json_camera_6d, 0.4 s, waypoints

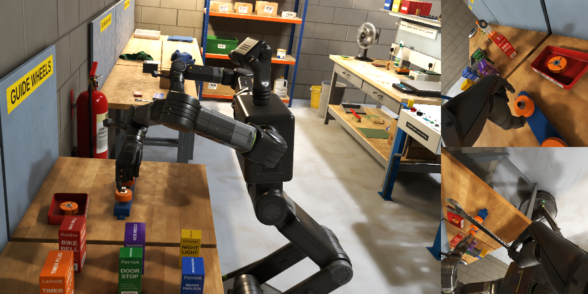R -199 -177 1939, 10 37 -92, -10 93 36, 0, tips 16 39 123, 17 50 125, 6 45 63, -10 43 56, -22 42 51. L -316 117 1507, -10 93 36, 11 -35 93, 40, tips 15 -9 124, 15 -84 125, 6 -44 74, -10 -40 66, -21 -39 59. Base. Camera 782, 10 -93 -36
{"right": {"position": [-0.199, -0.177, 1.939], "rotation": [-0.990, -0.055, -0.130, -0.099, 0.927, 0.363], "gripper": 0.000, "thumb": [0.016, 0.039, 0.123], "index": [0.017, 0.050, 0.125], "middle": [0.006, 0.045, 0.063], "ring": [-0.010, 0.043, 0.056], "little": [-0.022, 0.042, 0.051]}, "left": {"position": [-0.316, 0.117, 1.507], "rotation": [-0.989, -0.136, 0.060, 0.105, -0.353, 0.930], "gripper": 0.040, "thumb": [0.015, -0.009, 0.124], "index": [0.015, -0.084, 0.125], "middle": [0.006, -0.044, 0.074], "ring": [-0.010, -0.040, 0.066], "little": [-0.021, -0.039, 0.059]}, "base": [0.000, 0.000, 0.000]}

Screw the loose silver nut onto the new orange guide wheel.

{"right": {"position": [-0.199, -0.177, 1.939], "rotation": [-0.990, -0.056, -0.131, -0.101, 0.926, 0.363], "gripper": 0.000, "thumb": [0.018, 0.068, 0.108], "index": [0.023, 0.020, 0.109], "middle": [0.006, 0.044, 0.063], "ring": [-0.010, 0.042, 0.056], "little": [-0.022, 0.042, 0.051]}, "left": {"position": [-0.316, 0.122, 1.509], "rotation": [-0.991, -0.127, 0.046, 0.089, -0.354, 0.931], "gripper": 0.030, "thumb": [0.015, -0.014, 0.124], "index": [0.015, -0.076, 0.125], "middle": [0.006, -0.044, 0.074], "ring": [-0.010, -0.040, 0.065], "little": [-0.021, -0.039, 0.059]}, "base": [0.000, 0.000, 0.000]}
